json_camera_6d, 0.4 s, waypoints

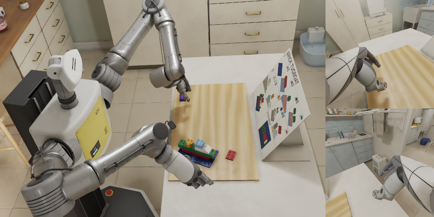R 132 213 1176, 57 35 74, 53 53 -66, 33, tips 13 17 134, 16 85 135, 7 47 80, -11 43 71. L 121 -69 1695, 51 68 53, -12 67 -74, 34, tips 13 -16 134, 16 -85 136, 7 -47 80, -11 -44 71. Camera 1216, -11 -73 -68
{"right": {"position": [0.132, 0.213, 1.176], "rotation": [0.627, -0.770, -0.119, 0.530, 0.533, -0.660], "gripper": 0.033, "thumb": [0.013, 0.017, 0.134], "index": [0.016, 0.085, 0.135], "middle": [0.007, 0.047, 0.080], "ring": [-0.011, 0.043, 0.071]}, "left": {"position": [0.121, -0.069, 1.695], "rotation": [0.851, -0.315, -0.420, -0.116, 0.667, -0.736], "gripper": 0.034, "thumb": [0.013, -0.016, 0.134], "index": [0.016, -0.085, 0.136], "middle": [0.007, -0.047, 0.080], "ring": [-0.011, -0.044, 0.071]}}

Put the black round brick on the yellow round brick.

{"right": {"position": [0.132, 0.212, 1.176], "rotation": [0.628, -0.770, -0.118, 0.528, 0.533, -0.661], "gripper": 0.033, "thumb": [0.013, 0.017, 0.134], "index": [0.016, 0.085, 0.135], "middle": [0.007, 0.047, 0.079], "ring": [-0.011, 0.043, 0.071]}, "left": {"position": [0.077, -0.135, 1.828], "rotation": [0.886, -0.386, -0.257, 0.078, 0.670, -0.738], "gripper": 0.034, "thumb": [0.013, -0.016, 0.134], "index": [0.016, -0.085, 0.136], "middle": [0.007, -0.047, 0.079], "ring": [-0.011, -0.044, 0.071]}}
